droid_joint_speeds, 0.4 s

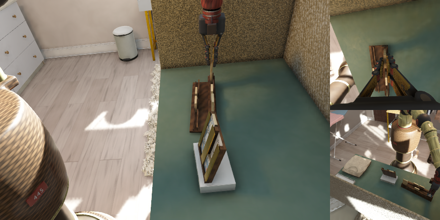R joints -57 69 11 37 0 63 133, 476 700 132, 0 0 -100, 97 25 0, 7. Torso joints 299. Camera 691 -162 632, -36 68 -64, 92 37 -12

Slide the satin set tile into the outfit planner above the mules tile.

[0.00, -0.12, 0.01, 0.07, 0.00, 0.04, 0.00, 1.00, 0.000]
